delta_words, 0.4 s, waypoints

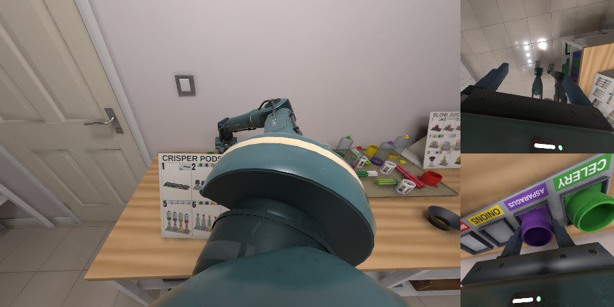R -21 526 688, 0 98 20, -100 0 0, 57. L -498 184 -148, 0 100 0, 36 0 93, 110. Base. Head -69 37. Camera 569, 0 60 80, 100 0 0

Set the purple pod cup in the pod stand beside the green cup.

R right 1 cw 1 tipright 1 open 13 L right 0 B500500500 E500500
